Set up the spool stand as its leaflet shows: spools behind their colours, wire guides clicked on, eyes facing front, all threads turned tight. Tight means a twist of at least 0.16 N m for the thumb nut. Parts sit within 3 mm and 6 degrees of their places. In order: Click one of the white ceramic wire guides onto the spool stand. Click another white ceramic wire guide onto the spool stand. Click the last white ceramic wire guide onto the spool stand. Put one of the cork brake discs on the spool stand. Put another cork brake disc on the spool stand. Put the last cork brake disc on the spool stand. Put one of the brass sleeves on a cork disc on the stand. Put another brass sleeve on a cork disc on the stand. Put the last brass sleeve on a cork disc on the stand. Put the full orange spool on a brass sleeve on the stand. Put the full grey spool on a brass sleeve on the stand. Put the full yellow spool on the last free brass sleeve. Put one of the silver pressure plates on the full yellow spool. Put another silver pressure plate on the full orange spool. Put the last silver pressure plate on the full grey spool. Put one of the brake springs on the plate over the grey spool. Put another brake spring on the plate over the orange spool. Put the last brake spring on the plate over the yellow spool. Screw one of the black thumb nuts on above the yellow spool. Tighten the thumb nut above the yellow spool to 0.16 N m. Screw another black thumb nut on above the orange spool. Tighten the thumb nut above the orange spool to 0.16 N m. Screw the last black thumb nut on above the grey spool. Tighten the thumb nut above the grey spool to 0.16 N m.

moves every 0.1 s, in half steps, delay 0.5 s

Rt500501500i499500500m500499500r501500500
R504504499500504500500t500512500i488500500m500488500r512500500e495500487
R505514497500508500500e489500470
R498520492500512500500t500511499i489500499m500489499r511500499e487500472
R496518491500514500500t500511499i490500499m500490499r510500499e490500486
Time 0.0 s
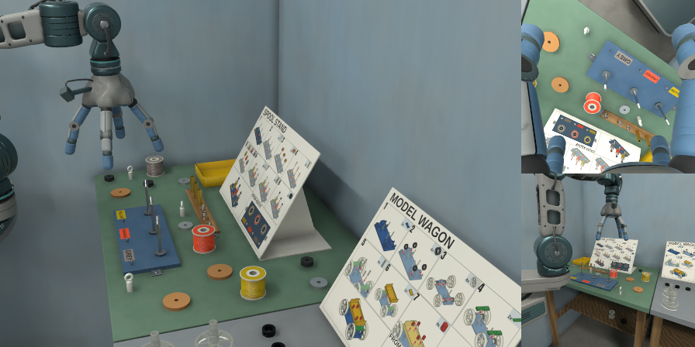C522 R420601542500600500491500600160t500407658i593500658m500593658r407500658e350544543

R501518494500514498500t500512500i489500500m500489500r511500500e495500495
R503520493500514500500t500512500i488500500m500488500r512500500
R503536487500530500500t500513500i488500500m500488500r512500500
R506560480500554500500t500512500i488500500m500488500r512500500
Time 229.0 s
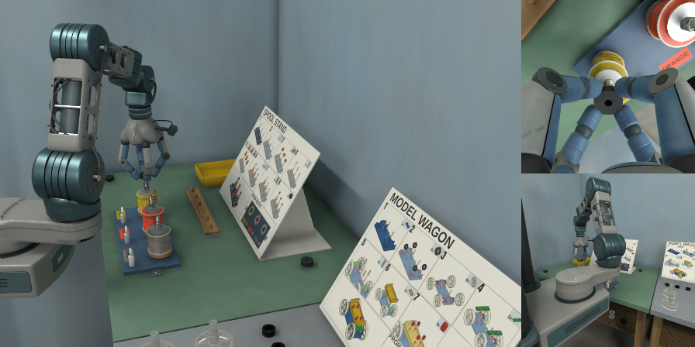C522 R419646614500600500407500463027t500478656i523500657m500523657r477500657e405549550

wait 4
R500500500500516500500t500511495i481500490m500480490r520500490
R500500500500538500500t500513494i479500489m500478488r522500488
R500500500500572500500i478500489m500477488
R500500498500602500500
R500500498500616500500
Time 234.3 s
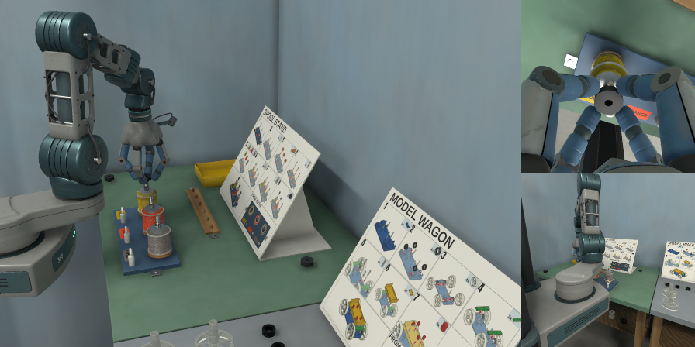C522 R419648614500600500498500400033t500474657i525500657m500526657r474500657e397544557

R500498500500384500500t500499500
R500500500500386500500t500499500
R501500498500386500500t500499500
R500500500500384500500t500500501
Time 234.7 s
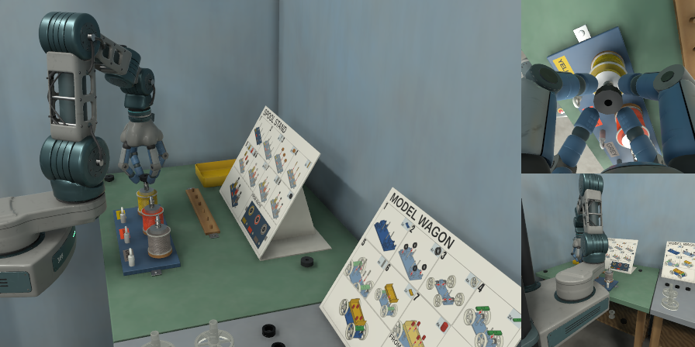C522 R419648614500600500573500431038t500472657i528500657m500528657r471500657e400545556

R500500500500384500500
R500500500500384500500
R500500500500384500500
R500500500500384500500
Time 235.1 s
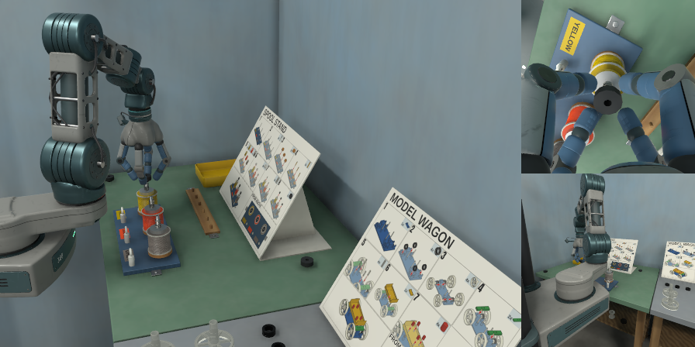C522 R419648614500600500600500509039t500471657i529500657m500529657r471500657e401545555

R500500500500384500500
R500500498498384500500
R500500498500384500500
R500500500500386500500
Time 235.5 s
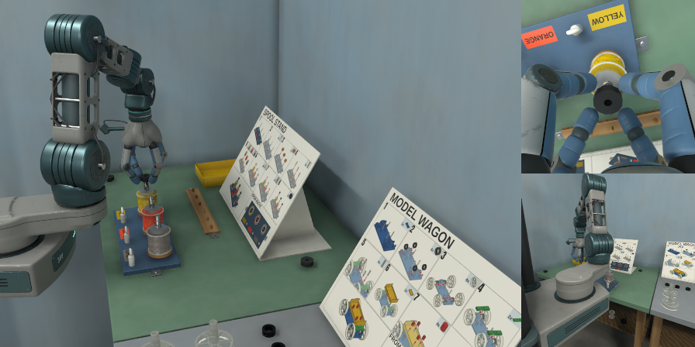C522 R419648614500600500559500581039t500471658i529500657m500529657r471500657e402545554

R500498500500386500500
R500500500500384500500
R500500500500384500500
R500500500500384500500
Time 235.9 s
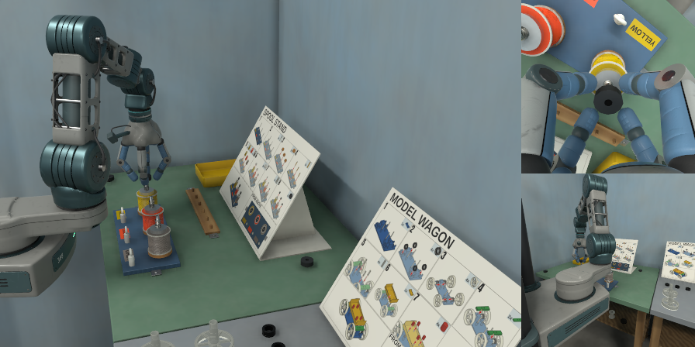C522 R419648613500600500478500598039t500471658i529500657m500529657r471500657e403546553

R500500500500384500500
R500500500502384500500
R500500500502392500500
R500500498500432500500
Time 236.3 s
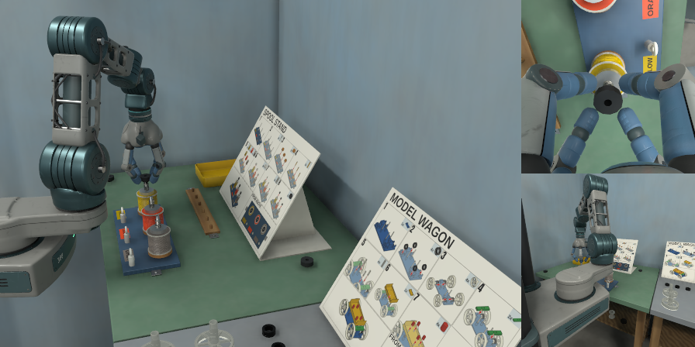C522 R419648613500600500412500548039t500471658i529500657m500529657r471500657e404546553

R500500500500474500500
R500500500
hold
Rt500506500i496500501m500496501r504500501
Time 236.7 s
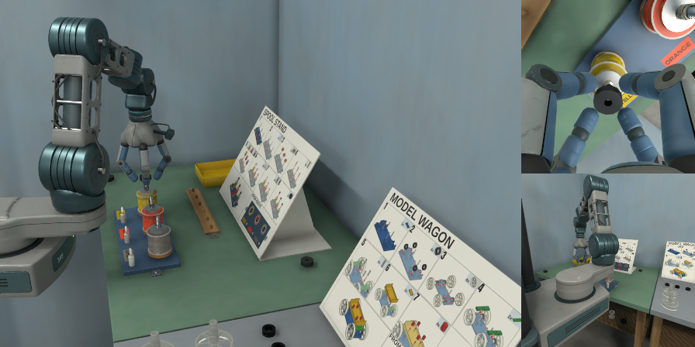C522 R419648614500600500406500466039t500471658i529500657m500529657r471500657e404547553

hold
R500500500500502500500t500506500i495500500m500495500r504500500
R500500500500506500500t500502499i497500499m500497499r503500499
R500500500500514500500t500506497i491500496m500491496r509500496
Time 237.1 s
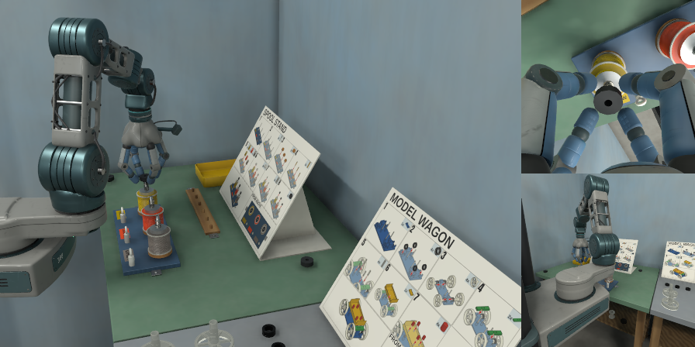C522 R419648613500600500421500439039t500471658i529500657m500529657r471500657e405547552

R500500498500552500500t500510495i485500493m500484493r516500493
R500498498500596500500t500514493i480500489m500479489r520500489
R500498500500616500500t500514493i479500489m500479489r521500489
R500498500500620500500t500514493m500479489r521500489
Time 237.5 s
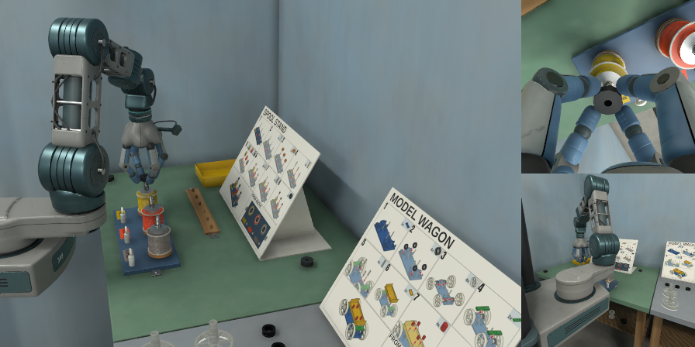C522 R419648614500600500420500440030t500476658i525500658m500525658r475500658e405547552

R500496500500620500500
R500498500500620500500
R500498500498620500500
R500496500500620500500
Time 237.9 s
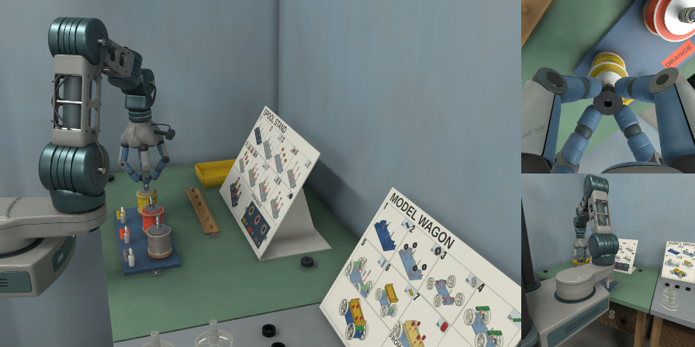C522 R419648613500600500401500483026t500478657i522500656m500523657r477500656e404547552

R500496500500620500500
R500496500500620500500
R500498500500620500500e502502500
R500498500500622500500
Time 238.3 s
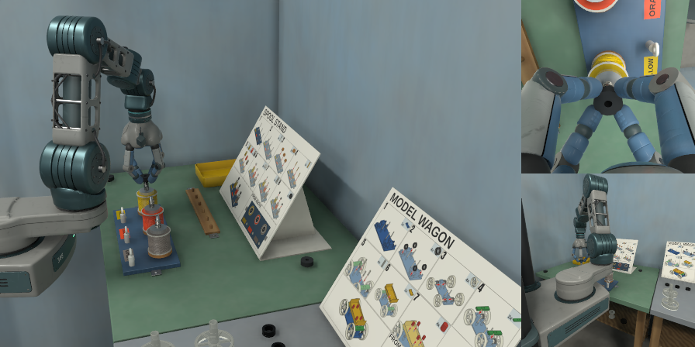C522 R419648613500600500424500565026t500478656i522500656m500523657r477500656e404546553

R500496500500620500500
R500498500500620502500
R500498500500620500500
R500496500500620500500
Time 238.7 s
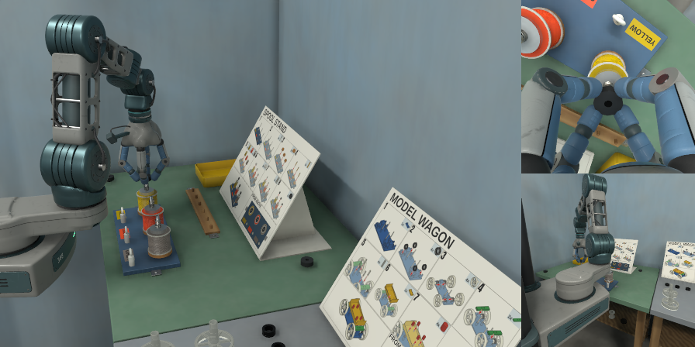C522 R419648613500600500502500600026t500478656i522500656m500523657r477500656e403546554

R500498500500620500500
R500498498502620500500
R500496500500620500500
R500498500500620500500
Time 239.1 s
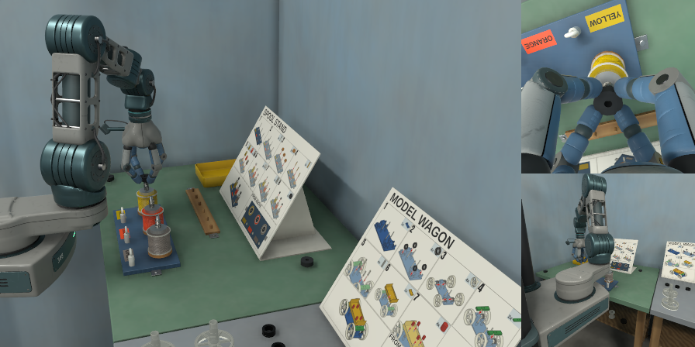C522 R419648613500600500578500562026t500478656i522500656m500523657r477500656e403546554

R500498500500620500500
R500496498500620500500
R500498498500620500500
R500498498500612500500
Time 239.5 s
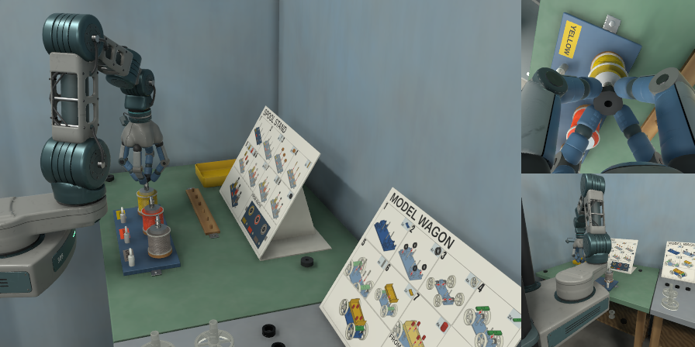C522 R419648614500600500598500479026t500478656i522500656m500523657r477500656e401545555

R500496498500572500500
hold
R500496498500504498500
hold
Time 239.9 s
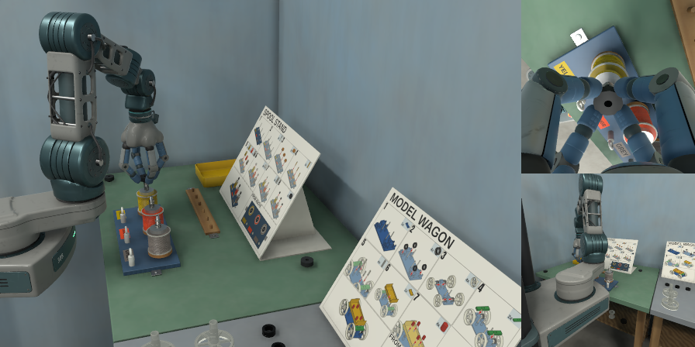C522 R419648614500600500546500411026t500478656i522500656m500523657r477500656e399545556

R500496498500500500500
hold
hold
Rt500510496i484499493m500484492r516499492
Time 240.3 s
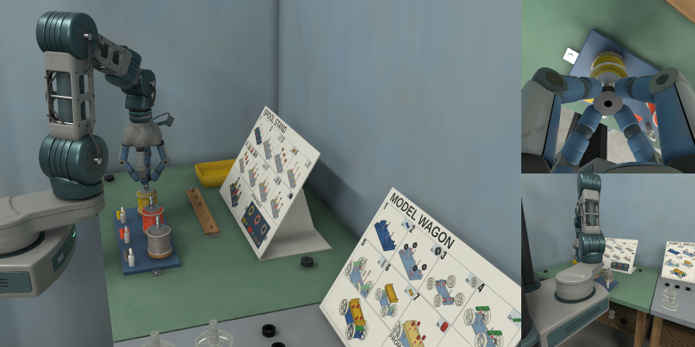C522 R419648614500600500505500400026t500478656i522500656m500523657r477500656e397544557

R500496498500496500500t500503499i495500498m500494498r506500498
R500496498500488500500t500499500i501500500m500501500r499500500
R500498500500476500500t500497500i503500500m500503500r497500500
R500498500500442500500t500497500i503500500m500504500r496500500
R500500500500406500500
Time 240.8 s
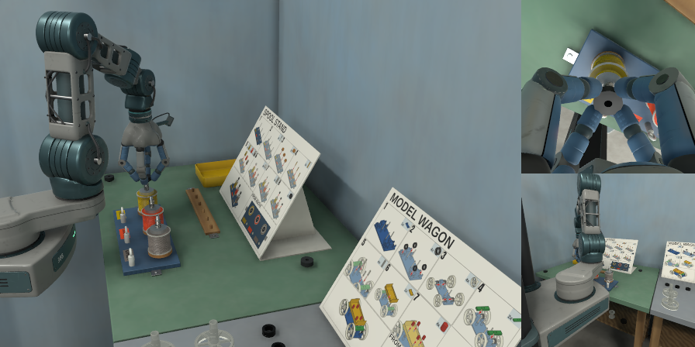C522 R419648614500600500505500400026t500478656i522500656m500523657r477500656e397544557

R500500500500388500500t500498500i502500500m500503500
R500500500500384500500t500498500i502500500m500502500r498500500
R500500500500384500500t500498500i502500500m500502500
R500500500500386502500
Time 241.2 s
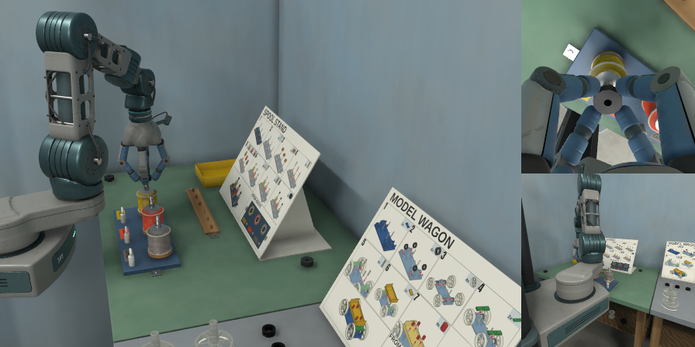C522 R419648613500600500519500402031t500475657i525500657m500525657r475500657e397544557

R500500500500386502500i502500500r499500500
R500500500500386500500t500499500
R500500498500384500500
R500500498500384500500
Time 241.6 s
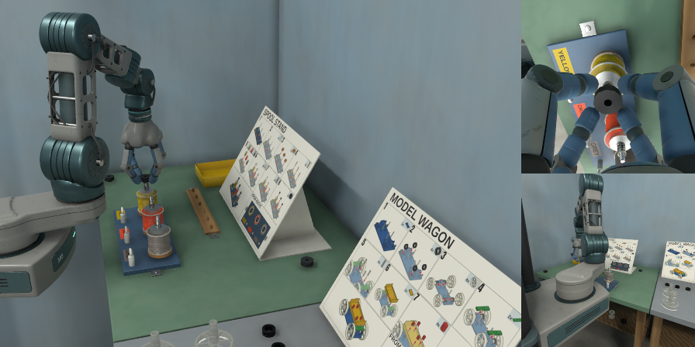C522 R419648614500600500584499446037t500472657i528500657m500528657r472500657e399545556

R500498500500386500500
R500498500500386500500
R500500500500384500500
R500500500500384500500
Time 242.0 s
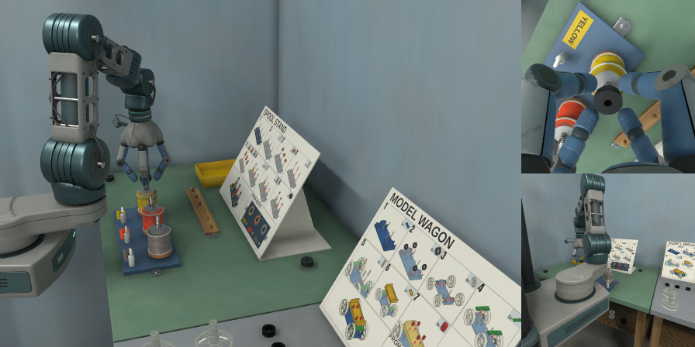C522 R419648614500600500596500527039t500471657i529500657m500529657r471500657e401545555

R500500500500386500500
R500500500500386500500
R500500500500386500500
R500500500500384500500
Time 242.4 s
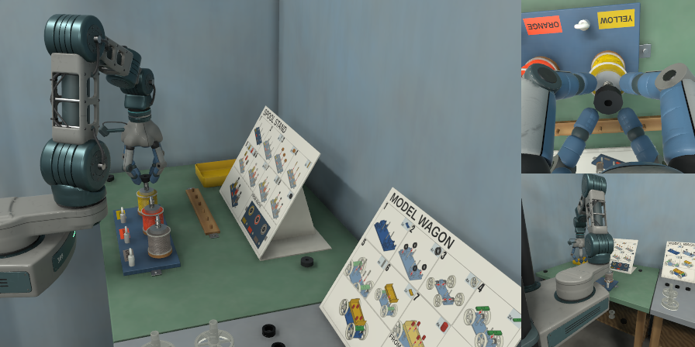C522 R419648613500600500544500590040t500470657i530500657m500529657r471500657e402545554

R500500500500384500500
R500500500500386500500
R500500500500386500500
R500500500500384500500
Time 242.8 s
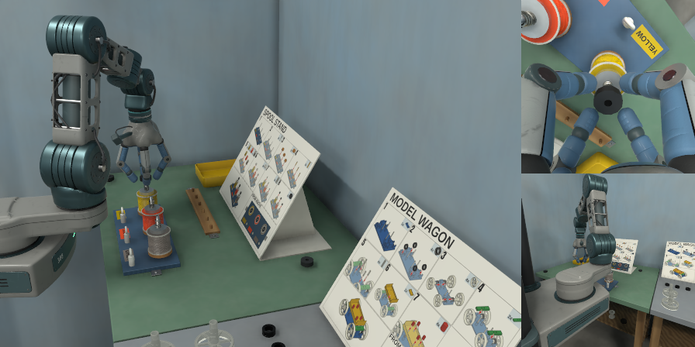C522 R419648613500600500462500592040t500470657i530500657m500529657r471500657e403546553

R500500498500384500500
R500498500502386500500
R500498500502386500500
R500500500500392500500
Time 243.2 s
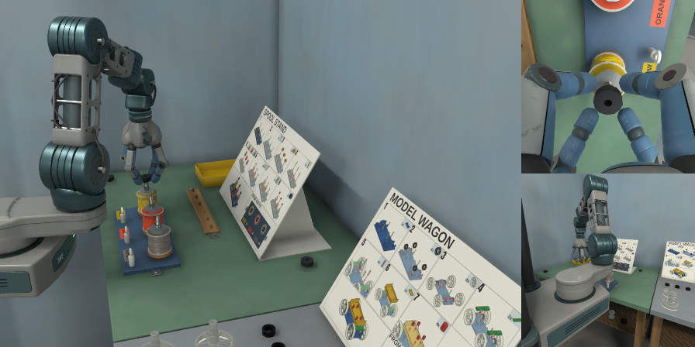C522 R419648614500600500406500533040t500470657i530500657m500529657r471500657e404546553

R500500500500432500500
R500500500500474500500
hold
hold
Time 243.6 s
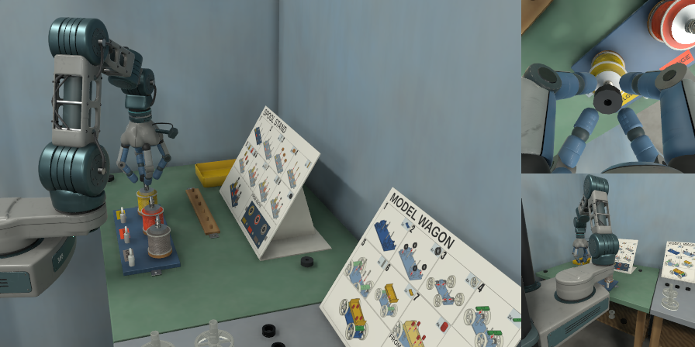C522 R419648614500600500413500451040t500470657i530500657m500529657r471500657e404547553

Rt500504500i496500500m500496500r504500500
R500500500500504500500
R500500500500506500500t500504500m500496500
R500500500500514500500t500504500i496500500m500496500r504500500
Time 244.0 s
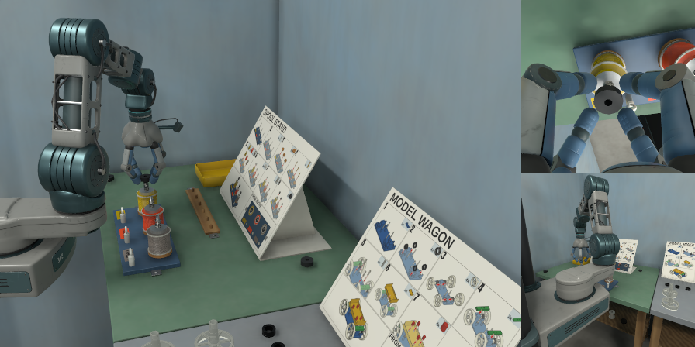C522 R419648613500600500440500420040t500470657i530500657m500529657r471500657e405547553

R500500498500554500500t500504500
R500500498500594500500t500499500i501500500m500500501r499500500
R500500500500616500500t500505497i492500496m500491496r508500496
R500500500500620498500t500511494i483500492m500482491r517500492
R500500500500620498500t500515493i478500489m500478488r522500489
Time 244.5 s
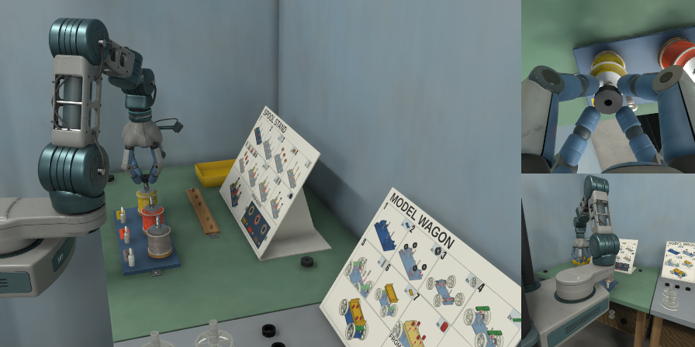C522 R419648614500600500438500421032t500474657i526500657m500526657r474500657e405547553

R500498500500620500500i481500490
R500498500500620502500
R500498500500620500500
R500498500500620500500e502502500
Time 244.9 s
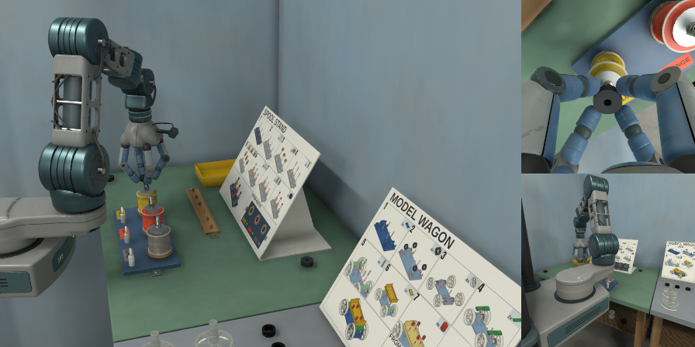C522 R419648613500600500405500468029t500476657i524500656m500523657r476500657e404547553

R500498500500620500500
R500498498500620500500
R500498500500620500500
R500498498500620500500
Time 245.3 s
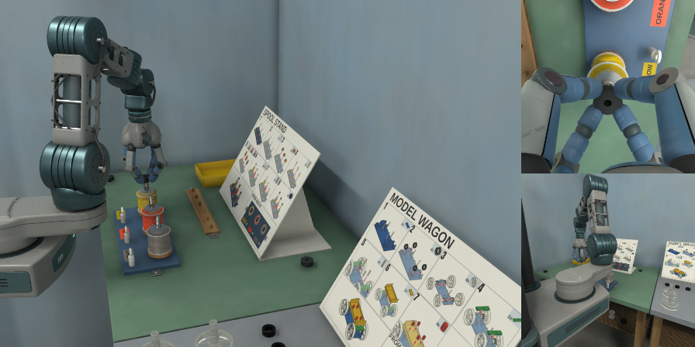C522 R419648614500600500415500553024t500478656i521500655m500521656r478500656e404546553

R500498498500620502500
R500498498500620502500
R500498498500620500500
R500498498500620500500
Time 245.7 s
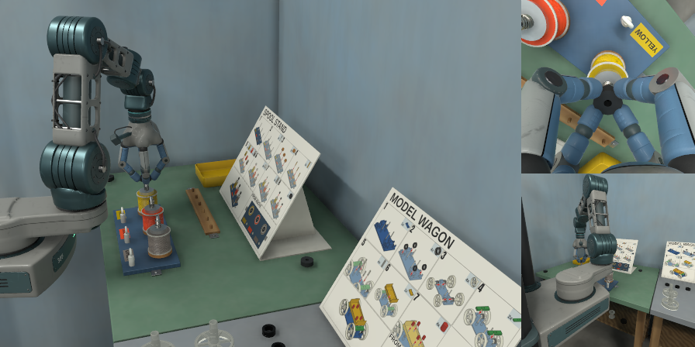C522 R419648614500600500486500599024t500478656i521500655m500521656r478500656e403546553

R500498498500620500500
R500498498500620500500
R500498500500620500500
R500498500500620500500
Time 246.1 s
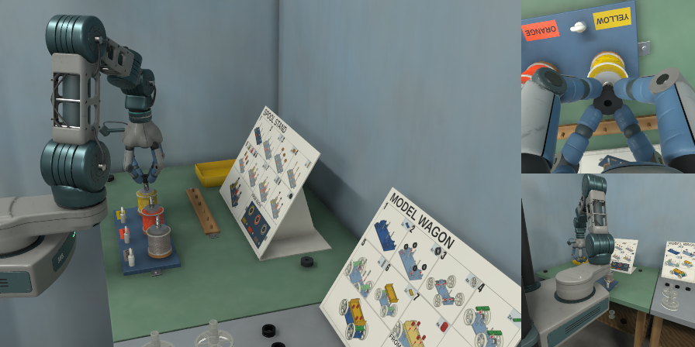C522 R419648614500600500568500574024t500478656i521500655m500521656r478500656e403546554

R500498500500620500500
R500498500500620500500
R500498500500612500500
R500498500500572498500
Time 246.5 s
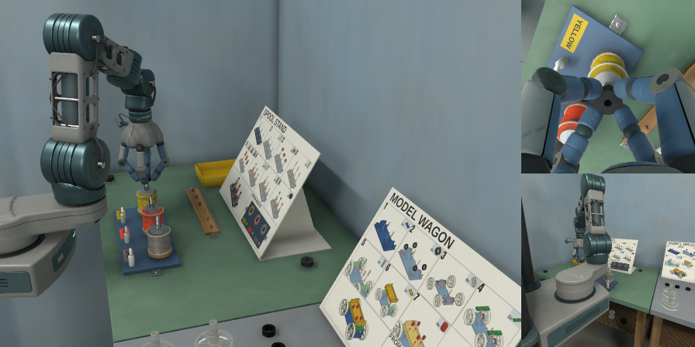C522 R419648614500600500600500495024t500478656i522500655m500521656r478500656e401545555

hold
R500498500500504500500
hold
hold
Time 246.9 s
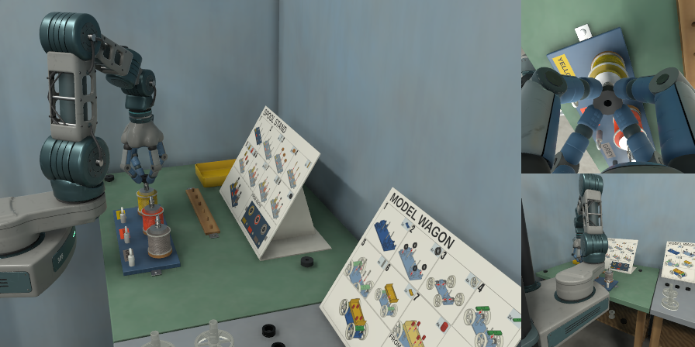C522 R419648613499600500560500420024t500478656i521500655m500521656r478500656e399545556

hold
hold
hold
R500496500
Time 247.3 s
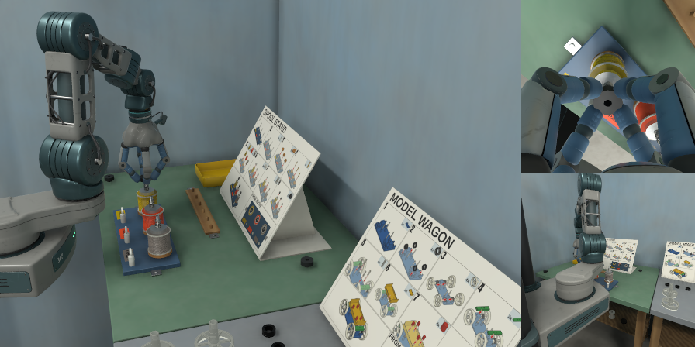C522 R419648613500600500531500405024t500478656i521500655m500521656r478500656e398545557

hold
Rm500481490r521500489
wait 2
Rt500506498i490500496m500490496r511500495
R500496500500496500500t500499500i499500500m500499500r499500500
R500496500500490500500t500498500i502500500m500502500r498500500
R500498500500476500500t500497500i503500500m500503500r497500500
R498498500500440500500m500502499
R500500498500404500500
R500500498500386500500
R500500500500382500500m500501500r499500500
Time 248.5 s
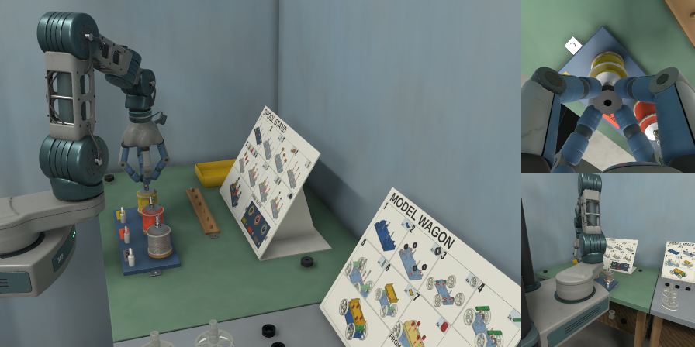C522 R419648613500600500533500406027t500477656i523500656m500523657r477500656e398544557

R500500500500380500500t500498501i502500501m500503501r498500501
R500500500500380500500t500497501i503500501m500503501r497500501
R500500500500382502500i503500501m500503501
R500500500500382502500
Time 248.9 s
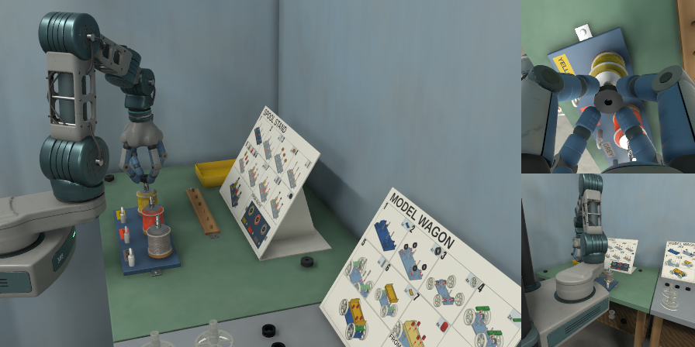C522 R419648613500600500575500434032t500474656i525500656m500525656r474500656e399545556

R500500498500382500500t500499500i502500500
R500500498500382500500r499500500
R500500500500382500500i501500500
R500500500500382500500
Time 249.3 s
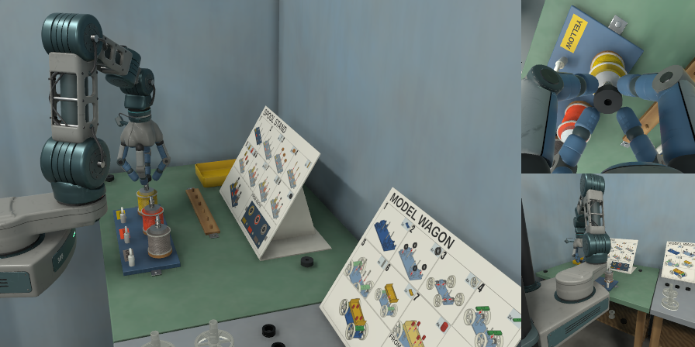C522 R419648614500600500599500516036t500472657i527500657m500528657r472500657e401545555

R500500500500382500500
R500500500500382500500
R500500500500382500500
R500500500500382500500
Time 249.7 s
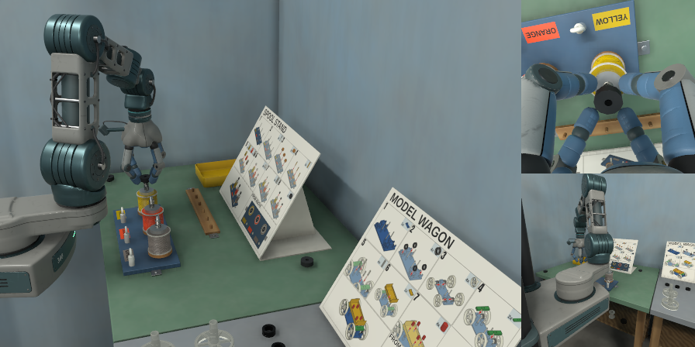C522 R419648613500600500552500585039t500471657i529500657m500529657r471500657e402545554

R500500500500382500500
R500500500500382500500
R500498500502382500500
R500498500502382500500
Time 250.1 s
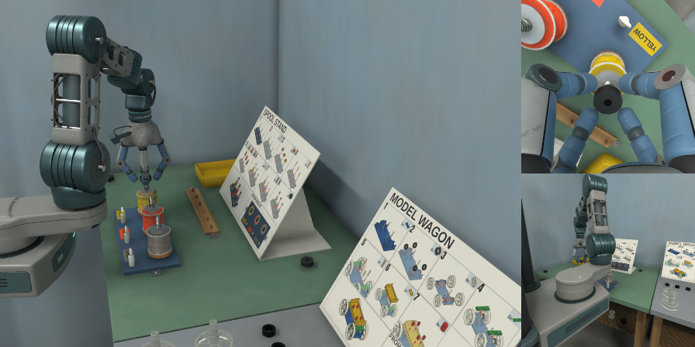C522 R419648614500600500469500595039t500471657i529500657m500529657r471500657e403546554

R500500498500382500500
R500500500500382498500
R500500500500382500500
R500500500500390500500
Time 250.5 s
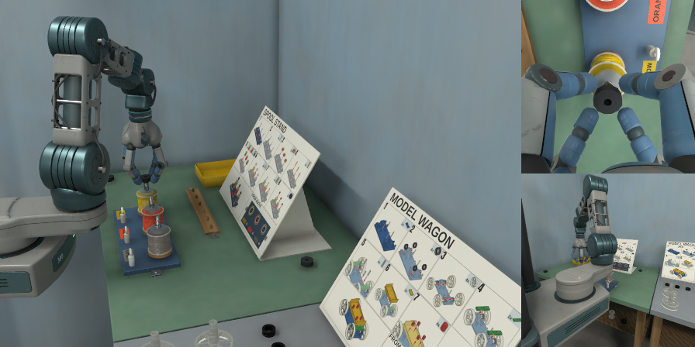C522 R419648614500600500407500537039t500471657i529500657m500529657r471500657e404546553

R500500500500430500500
R500500500502474500500
hold
R501500498500500500500
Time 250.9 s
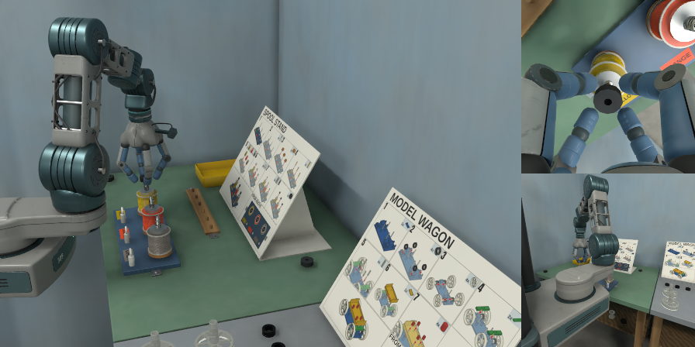C522 R419648614500600500412500453039t500471657i529500657m500529657r471500657e404547553

hold
R500500500
hold
hold
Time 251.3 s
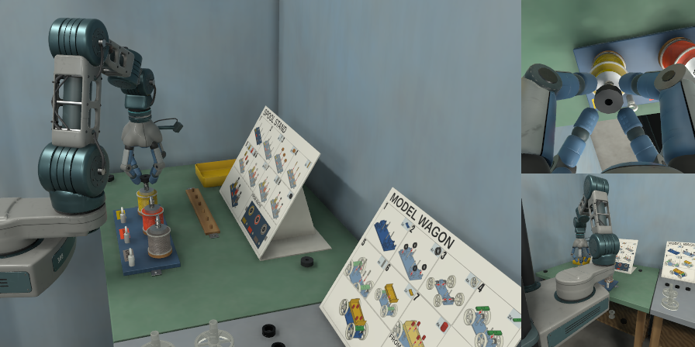C522 R419648614500600500439500421039t500471657i529500657m500529657r471500657e405547553

hold
R500502500
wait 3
Rt500504500i496500500m500495500r504500500
R500498500500502500500
R500498500500504500500t500504500i496500500m500495500r504500500
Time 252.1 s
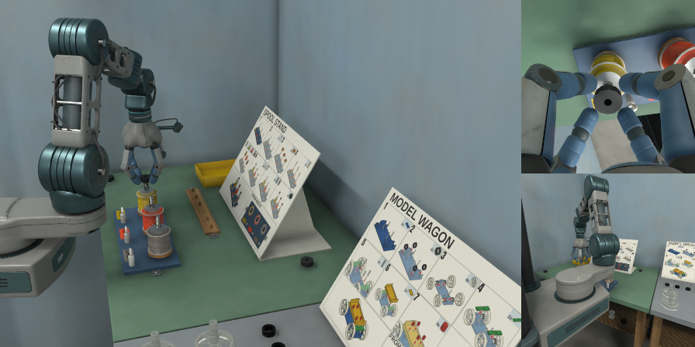C522 R419648613500600500439500421039t500471657i529500657m500529657r471500657e405547553

R500500500500514500500t500504500i496500500m500496500r504500500
R500500500500554500500t500501499i498500499m500497499r503500499
R500500500500596500500t500506497i490500496m500489495r510500496
R500500500500616500500t500512494i482500491m500481490r518500491
R500500500500620500500t500514493i479500489m500477488r522500488
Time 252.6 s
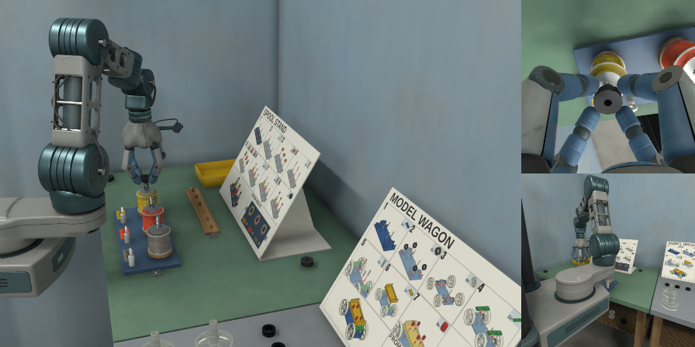C522 R419648613500600500438500422032t500474657i526500657m500525657r474500657e405547553

R500498500500620500500r521500489
R500498500500620500500t500513494
R500498500500620500500
R500498500500620500500e502502500
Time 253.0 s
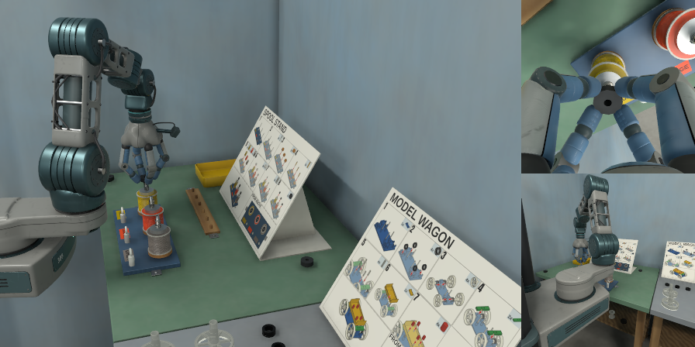C522 R419648613500600500409500459026t500477656i523500656m500522657r477500657e404547553

R500498500500620500500
R500498498500620500500
R500498500500620500500
R500498498500620500500
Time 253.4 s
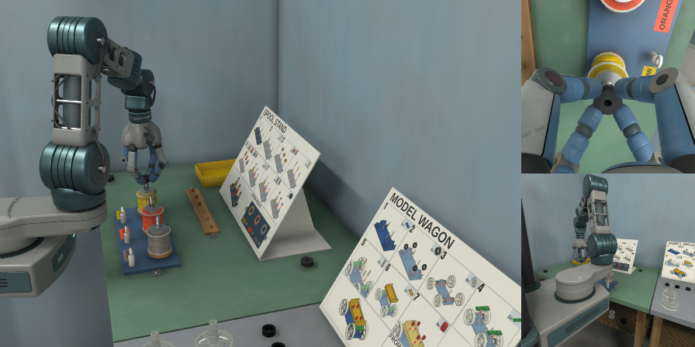C522 R419649614500600500410500544024t500478656i522500656m500521656r478500656e404546553

R500498498500620502500
R500498498500620502500
R500498498500620500500
R500498498500620500500
